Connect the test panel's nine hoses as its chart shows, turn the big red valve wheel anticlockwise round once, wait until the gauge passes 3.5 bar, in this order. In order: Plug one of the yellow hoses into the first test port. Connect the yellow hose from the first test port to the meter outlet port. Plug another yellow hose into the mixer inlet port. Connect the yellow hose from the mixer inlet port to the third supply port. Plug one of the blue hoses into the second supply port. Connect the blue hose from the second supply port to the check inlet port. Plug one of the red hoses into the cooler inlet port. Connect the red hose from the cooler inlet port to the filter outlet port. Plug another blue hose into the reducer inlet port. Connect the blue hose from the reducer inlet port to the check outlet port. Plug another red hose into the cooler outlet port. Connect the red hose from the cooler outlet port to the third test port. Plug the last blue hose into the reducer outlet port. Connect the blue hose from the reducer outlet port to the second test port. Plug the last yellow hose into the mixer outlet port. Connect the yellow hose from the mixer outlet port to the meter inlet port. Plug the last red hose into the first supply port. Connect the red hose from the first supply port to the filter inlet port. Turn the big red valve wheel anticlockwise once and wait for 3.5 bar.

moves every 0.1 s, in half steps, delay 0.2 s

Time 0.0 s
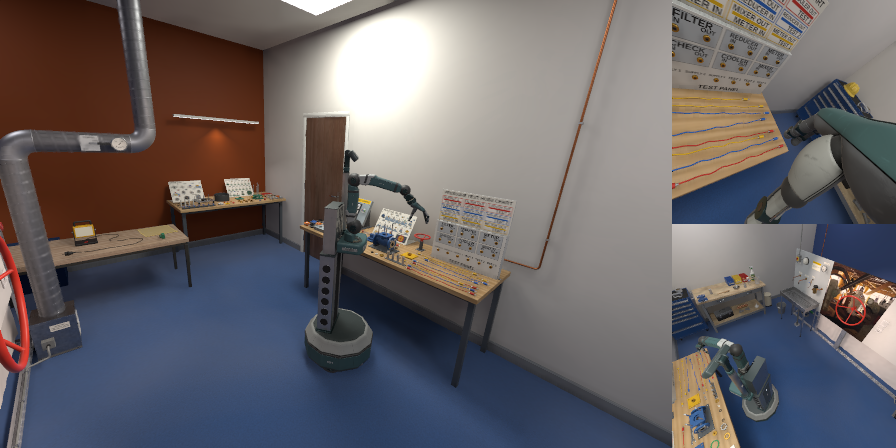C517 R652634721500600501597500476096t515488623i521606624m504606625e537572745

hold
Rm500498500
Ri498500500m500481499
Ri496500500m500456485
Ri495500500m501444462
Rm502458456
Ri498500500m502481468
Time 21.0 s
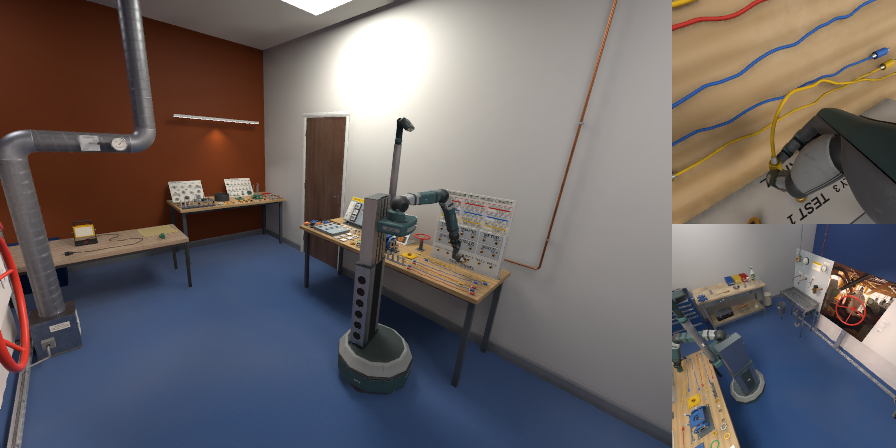C517 R759716744582555484459576549004t515534624i516560625m507545562e687588724

R526514528496490501500
R522510521
R513506513500498500500
hold
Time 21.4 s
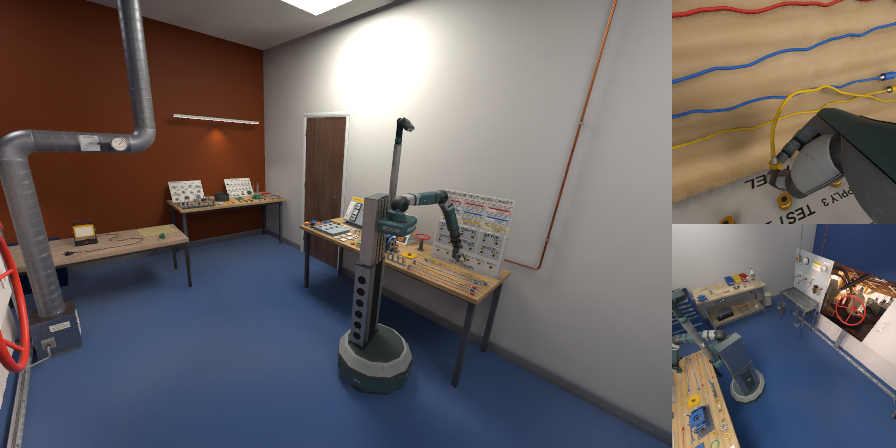C517 R761717749583556493450579535004t515534624i516560625m507545562e687592725

hold
hold
R501498501
R506498503500498500500
R509498506
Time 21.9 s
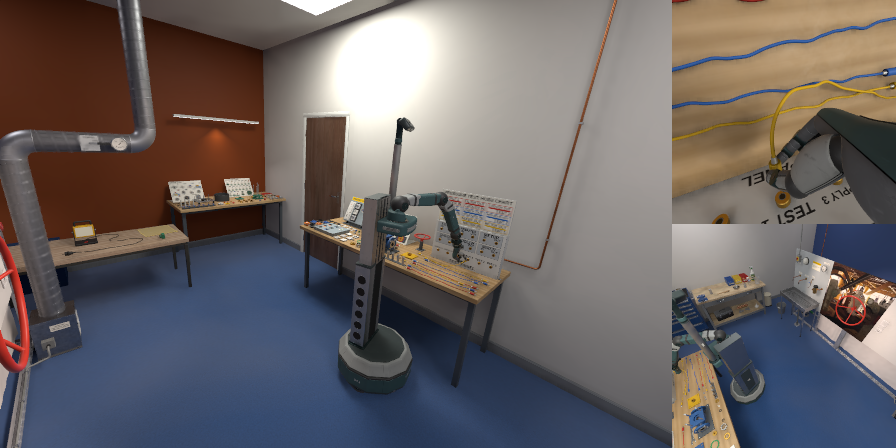C517 R763718751583556494449579534004t515534624i516560625m507545562e687594726

R509500506500498500500
R507500507
R507500507500498500500
R507500507
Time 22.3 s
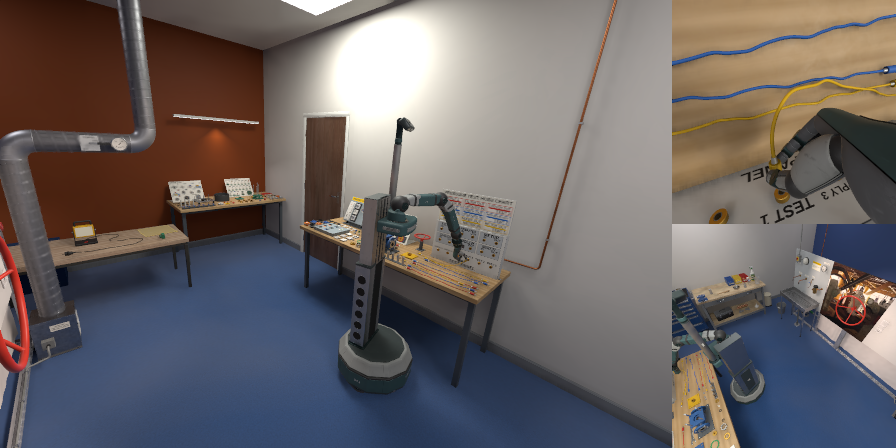C517 R765718752583556495449579533004t515534624i516560625m507545562e687595726

R507500507
R507498507
R507498507
R506500506
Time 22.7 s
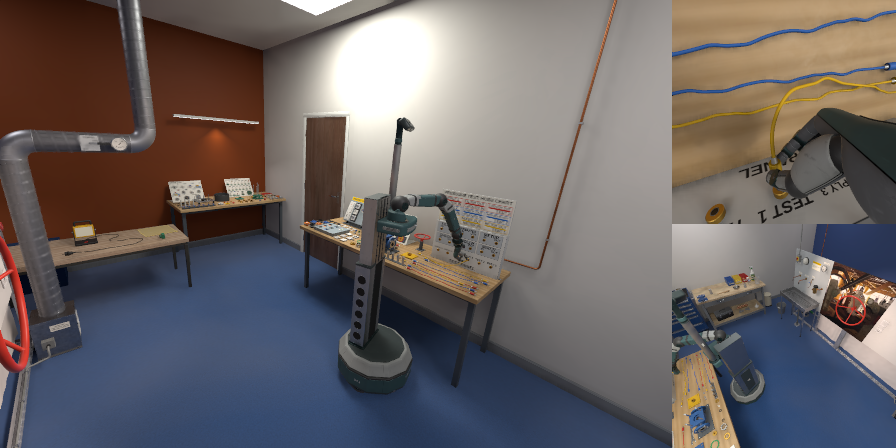C517 R766718754583556495449579533004t515534624i516560625m507545562e687597726

Rt500508498i502490497
Rt500510497i502488496
Rt499512496i502486495
Rt500514496i502485495
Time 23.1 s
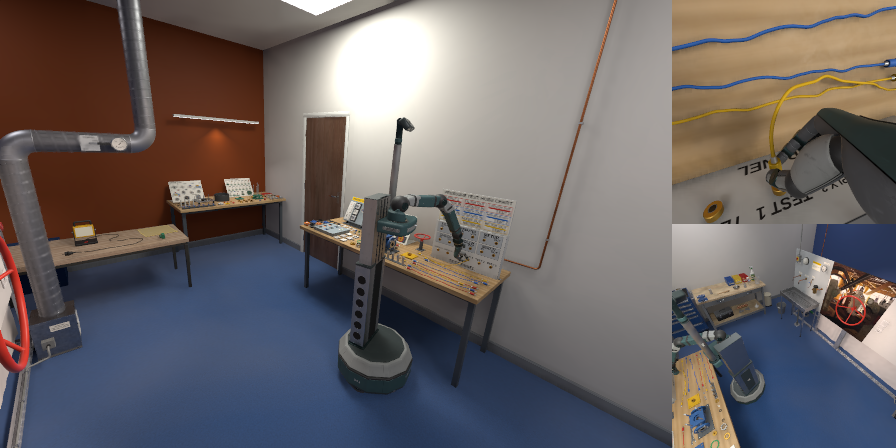C517 R767718755583556495449579533003t516534624i516560625m507545562e686598727

R503498500t501521492i504478491m500500501
R504498501t502528488i505472486
R506498503
R506498503t502528488i505471486
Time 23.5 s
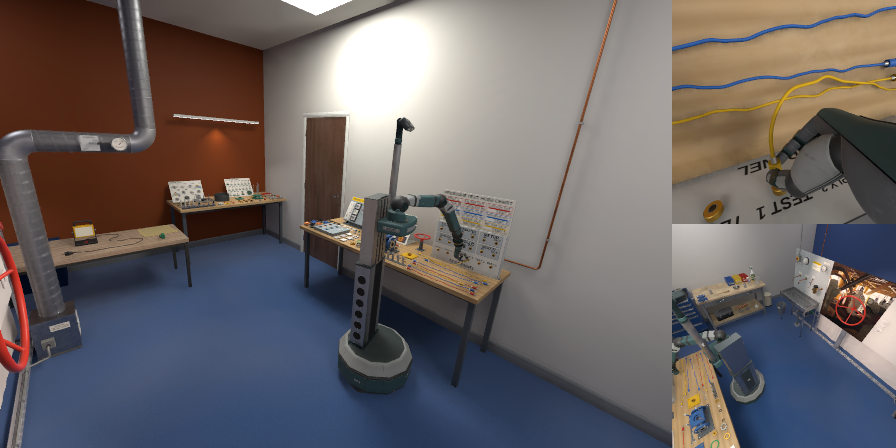C517 R767717755583556495449579533003t516535624i516559625m507545563e687598727

R507498504i504472486m500500499
R509498506
R510498507
R510498507
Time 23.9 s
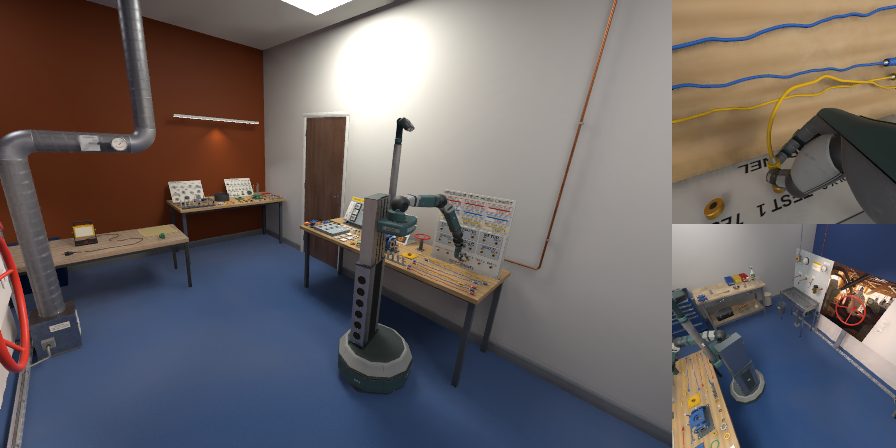C517 R768717755583556495448579533002t516535624i517558625m507545563e687599727

R510498510
hold
hold
hold
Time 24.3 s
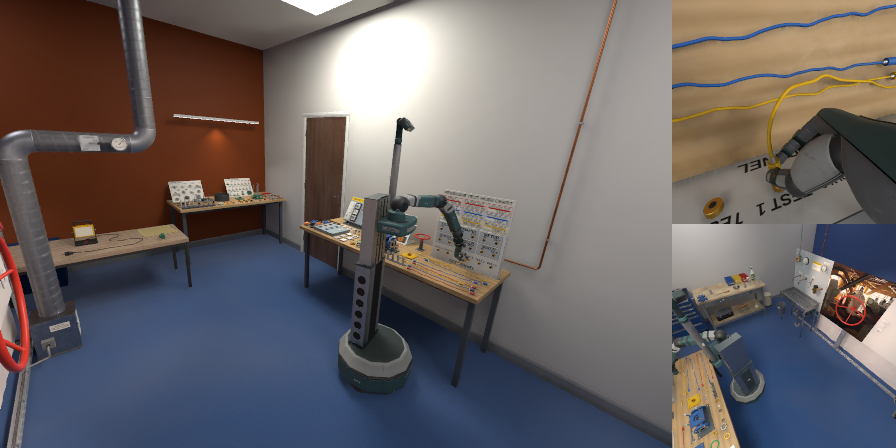C517 R768717755583556495448579533002t516535624i517559625m507545562e686599727

R503498503t501523491i503477490
R501500501t500509497i501491497
R499502499503502497500t500499500i499501500
R494502494504504496500t499497500i498503500
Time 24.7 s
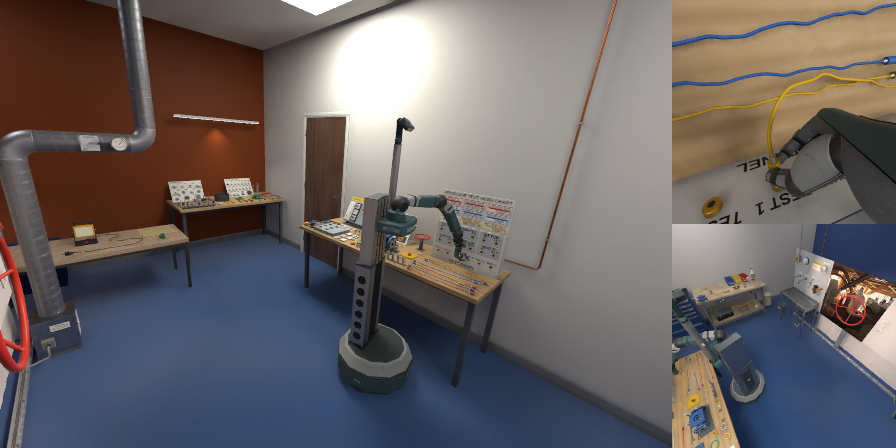C517 R768717756583556495448579533002t517535624i517559625m507545562e686599727

R491504492506508494500t500497500
R487506487508510491500
R484506488510510490500
R484504488508508491500
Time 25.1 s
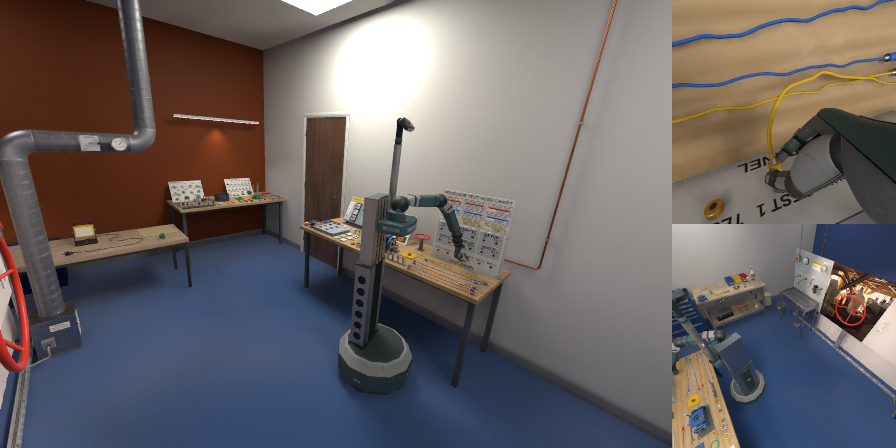C517 R767718755584554494452580537007t516532624i517562625m507545562e686598727

R491502492506506494500t500499500m500499503
Rt499499500i499501500m500499506
hold
Ri499501500
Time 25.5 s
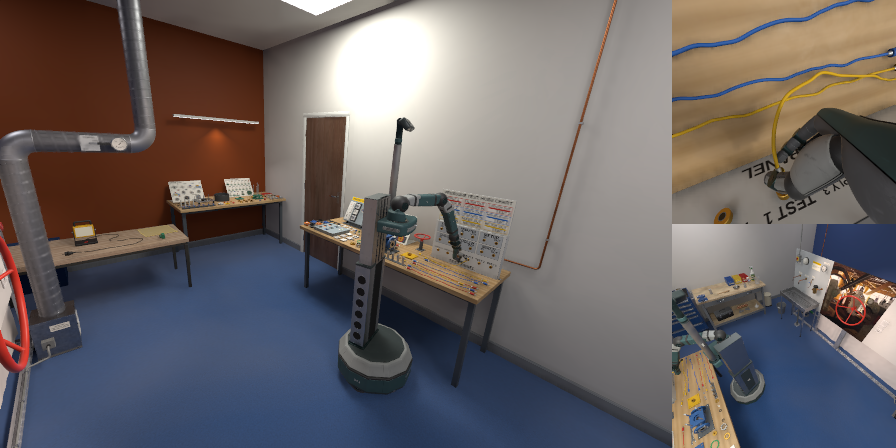C517 R765718752587549492459580545007t517531624i517562625m507545563e687596726

Rt499504500i500496500m499500507
hold
Ri500496500
Rt500504500i500496500m500500502
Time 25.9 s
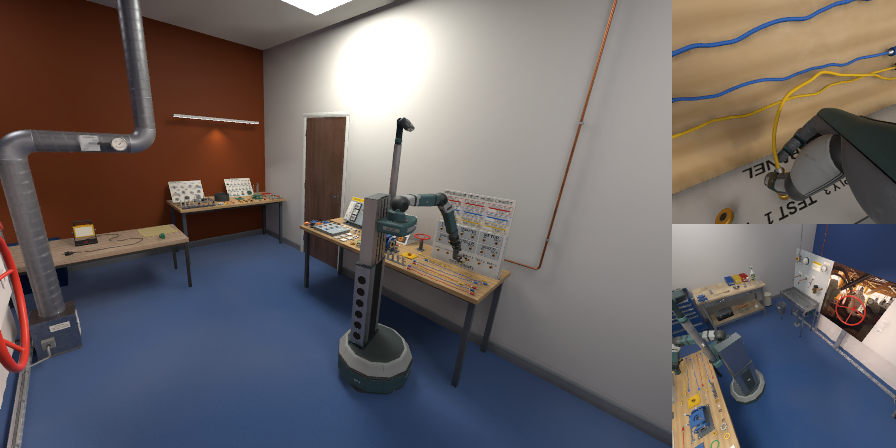C517 R765719752587549492460580545007t516531624i516563625m507544569e687596726

Ri500496500
Rt500503500i500495500
Rt500504500i500500499
R501500499i500501500
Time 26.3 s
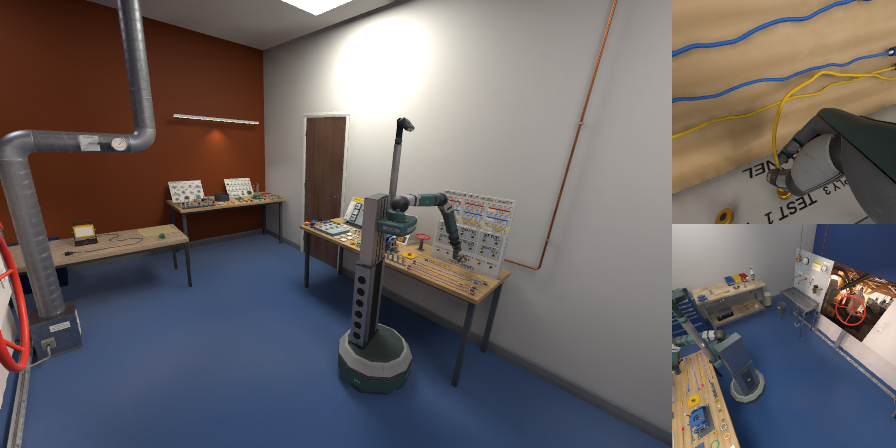C517 R765719752587549492460580545000t515536624i516558626m506544574e687596726

Rt500502499i501496499
R500500500t500505498i501491498m500500497
Rt500504498i501491498
Rm500500497
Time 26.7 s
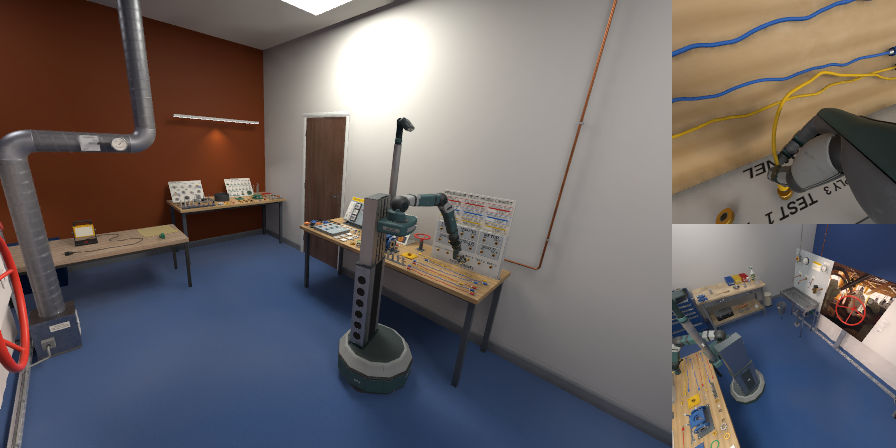C517 R765719752587549492460580545000t516538624i516558626m506544575e687596726

Rm500500497
Rt500506498m500500497
Ri501493497m500500497
Rt500507498m500500497
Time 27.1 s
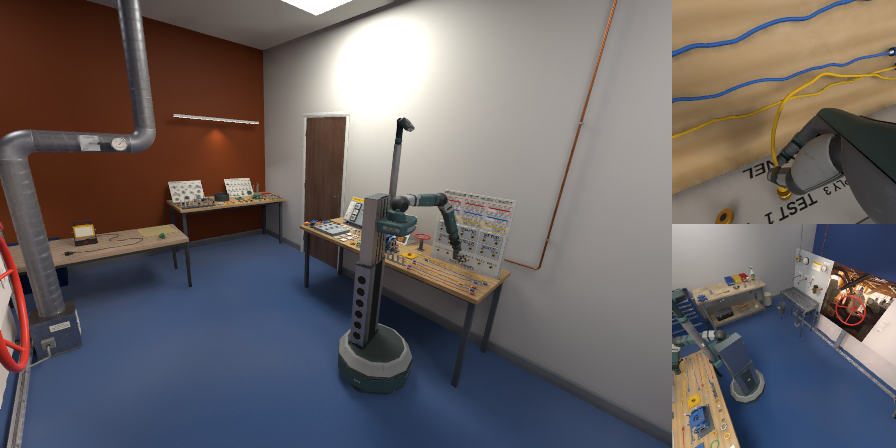C517 R765719752587549492460580545000t515537624i516555626m506544571e687596726

R504500504m500500497
R509498508i501492498m500500497
R512496511t500508498m500500497
R516494512t500509497i502490497m500500497
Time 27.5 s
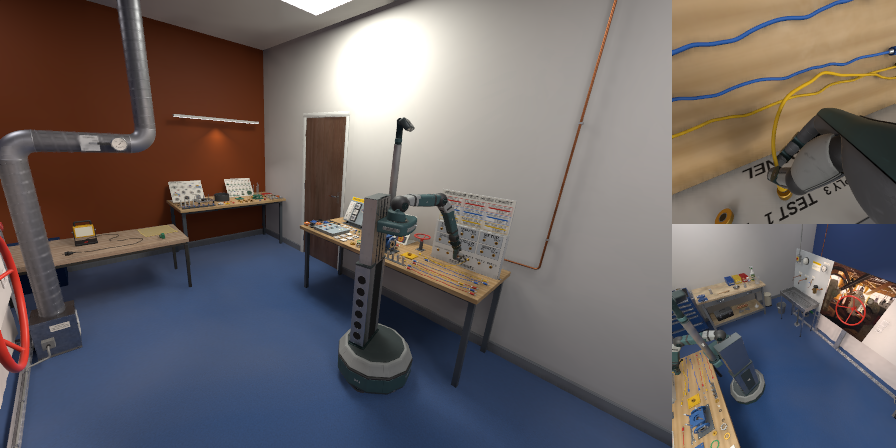C517 R765719752587549492459580545000t516537624i516555625m506544567e687596726

R516492515t499511497i502488496m500501498
R516492515t499512496i502487495m500501498
R517492514i502486494
R520492514t498512496
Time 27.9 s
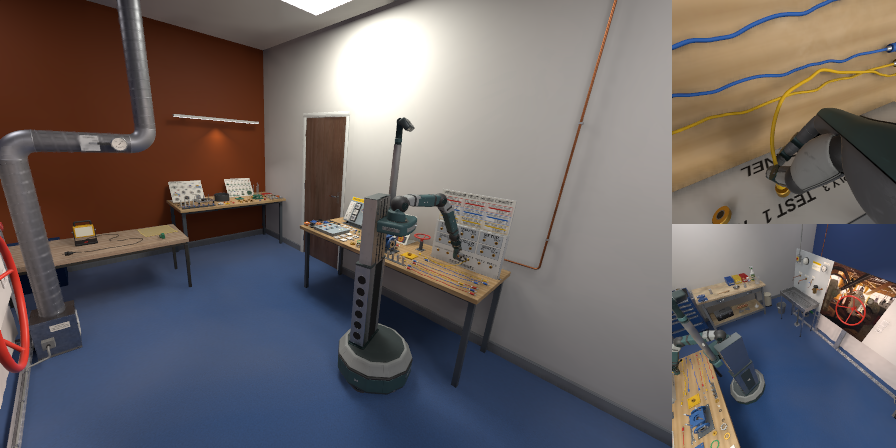C517 R766718754586550492459579545000t518538624i517555626m506545564e686597727

R519492515
hold
hold
R517492514
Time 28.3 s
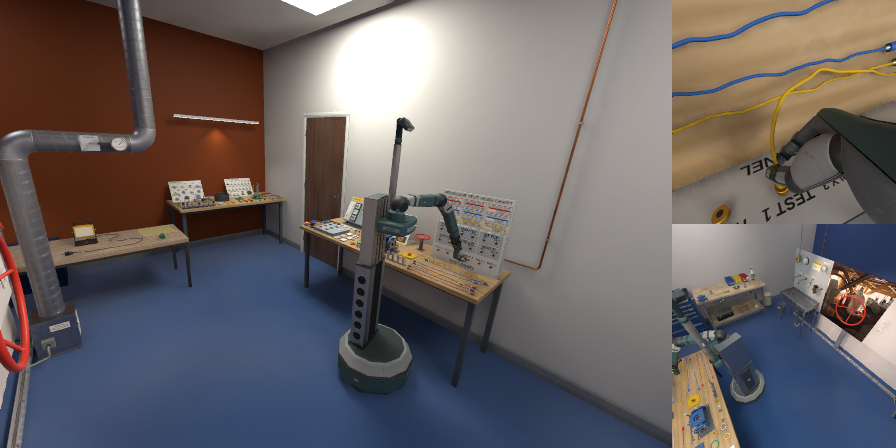C517 R766718754586550492458579545000t519538624i517555625m506545563e686597727

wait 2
R520490514
R521490512
R520490514
hold
R520492514
R520494514
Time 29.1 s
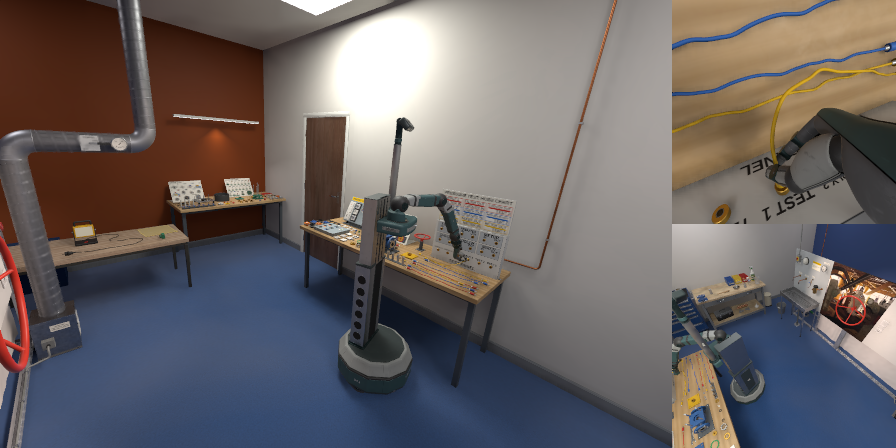C517 R766718754586550492458579545000t519538624i517555625m506545563e686597727

R521494512
R523494511
R523492511
R517490508
R514486511
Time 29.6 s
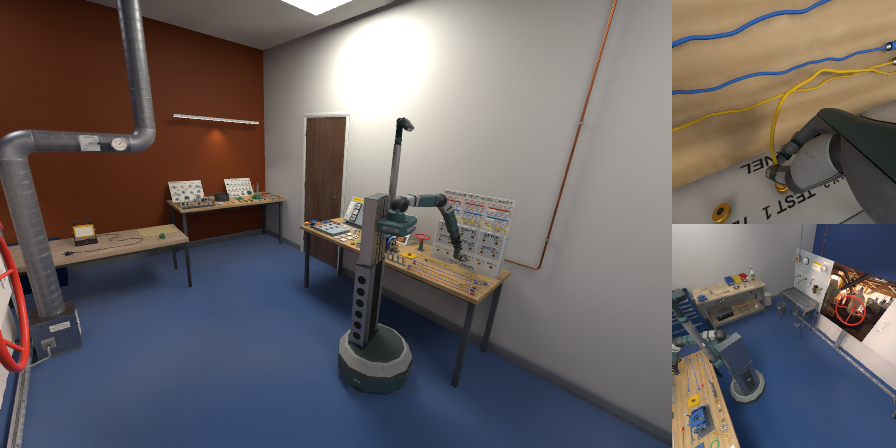C517 R767718754586550492459579545000t518538624i517555625m506545563e687598727

R513488513
hold
hold
R510488507t498509497i501487496m500500501
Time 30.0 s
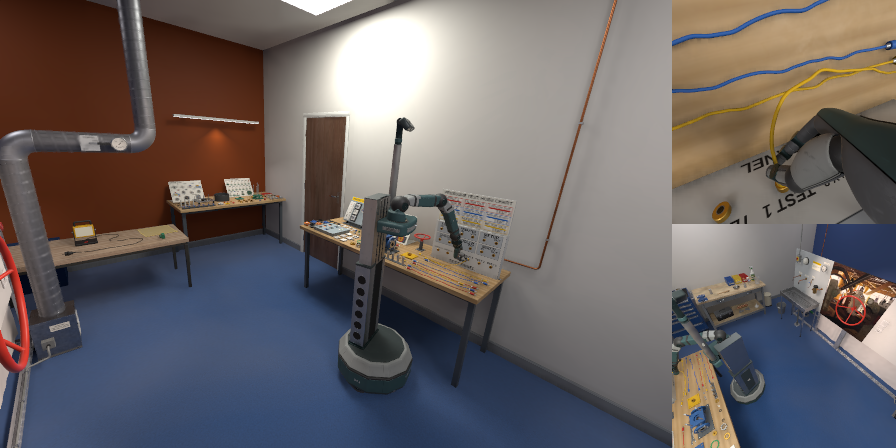C517 R767718754586550492458579545000t518539624i517556626m506545563e686597727

R506488503t498501499i500497498m500500502
R501490501t497491500i498506499m500499506
R499490499t497488500i498510499m500499506
R494492497t498488501i498509499m500499505
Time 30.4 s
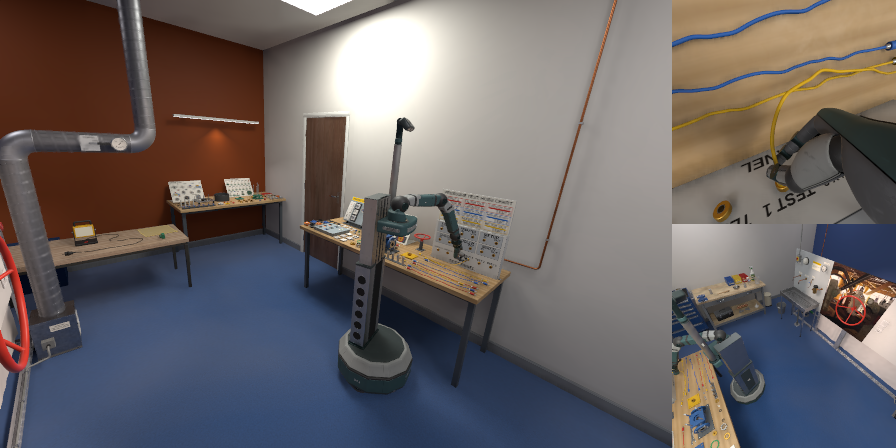C517 R767717754587549492459579545000t518539624i517558626m506545564e687597726

R490496496i499507500
R482494496t500498500i500502500m500500502
R473488499501500501500m500500502
R462480499m500500502
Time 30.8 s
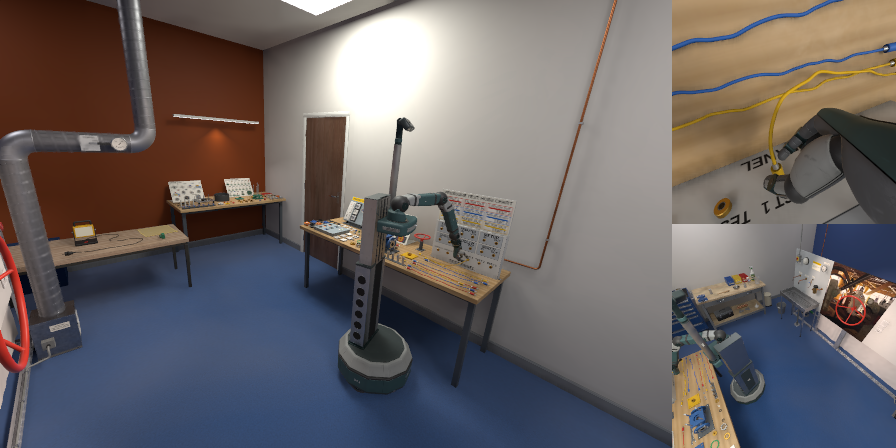C517 R765716753587549492460580545014t515527624i515568625m506544570e686594726

R453476497501500501500i500499500m500500502
R453474491503504503500m500500502
R457474487506510503500m500500502
R461482506516522504500i500499500m500500502
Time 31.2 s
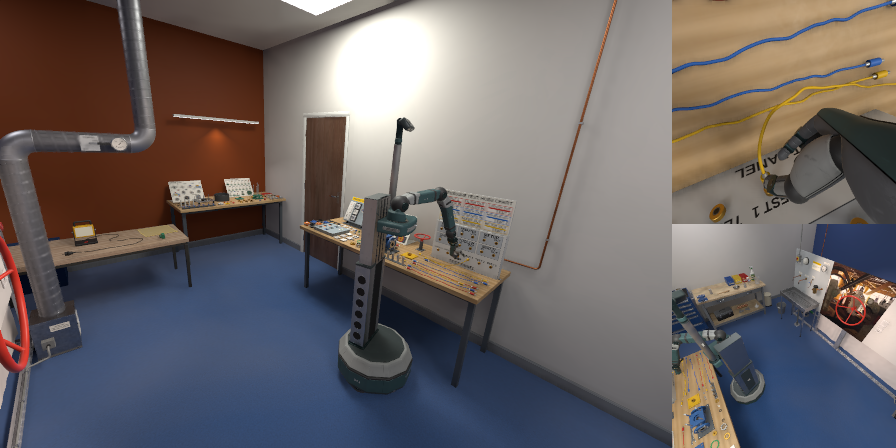C517 R756711752586550492459579547013t515527624i515568625m506544572e684584727

R461492529524534507500
R461498546530540509500
R460500553534544511500
R461500554536544512500
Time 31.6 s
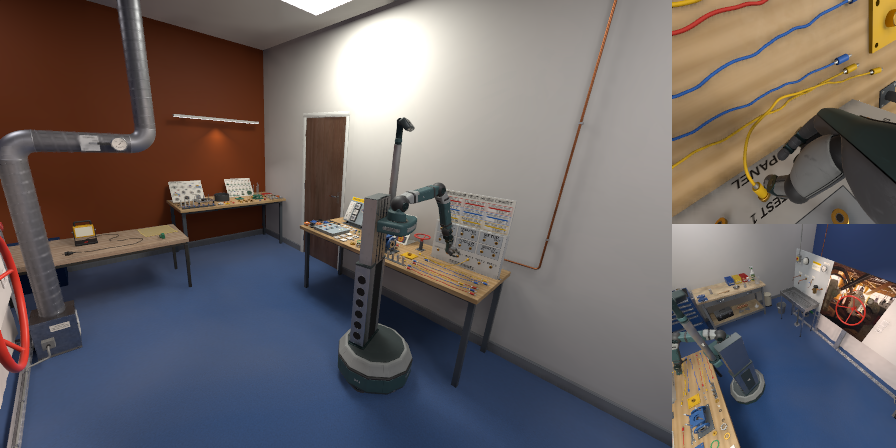C517 R748708755582554483467570564013t515527624i515567625m506543574e682579729

R460500553534544514500
R459500554534544514500
R459500554536542515500
R460500553536542515500
